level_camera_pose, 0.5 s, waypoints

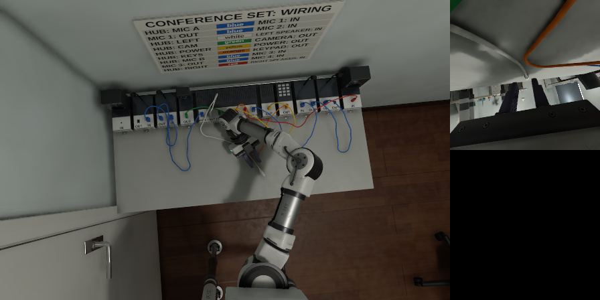R 119 1284 120, 47 57 -68, 82 0 57, 28. Base. Camera 1319, 0 99 13, 100 0 0
R530821280547557432582500557028 B500500500

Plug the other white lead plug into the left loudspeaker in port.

R537824271544558432584500555028
